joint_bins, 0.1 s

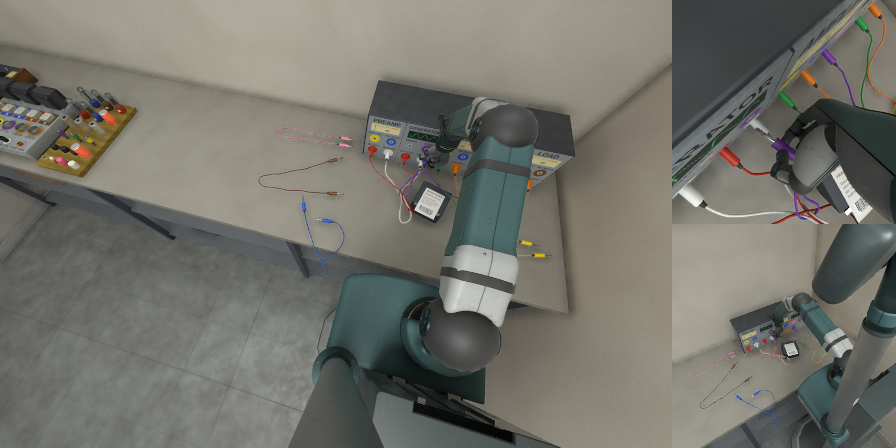R joints 1 65 72 37 86, 690 27 955, 5 60 -80, 11 -80 -59, 1, tips 16 35 106, 19 58 108, 7 44 63. Torso joints 827. Base. Camera -2 189 1756, 40 11 -91, 26 -96 0

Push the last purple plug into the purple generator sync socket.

128 126 134 119 133 0 128 128 128 128 128 128 128 128 128 128 128 128 128
